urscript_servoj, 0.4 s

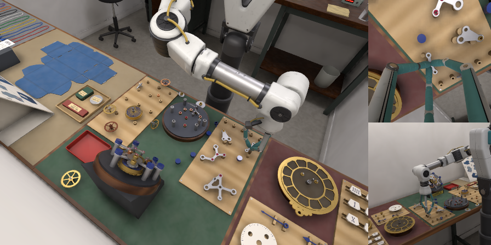R joints 67 -9 -95 78 -112 85 68, 338 246 910, 0 0 -100, -94 -35 0, 1, tips 0 -4 198, 8 5 199, -7 2 198. Torso joints 504. Camera 827 175 1547, -56 -25 -79, -50 86 8
servoj([1.1738, -0.1607, -1.6513, 1.3577, -1.9553, 1.4756, 1.1944])
rq_move(254)
set_thumb([0.000, -0.004, 0.198])
set_index([0.008, 0.005, 0.199])
set_middle([-0.007, 0.002, 0.198])
set_torso([0.504])

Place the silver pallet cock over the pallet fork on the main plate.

servoj([1.2328, -0.0021, -1.6579, 1.6204, -1.9269, 1.5189, 1.1796])
rq_move(255)
set_thumb([0.000, 0.004, 0.195])
set_index([-0.005, -0.003, 0.194])
set_middle([0.005, -0.003, 0.193])
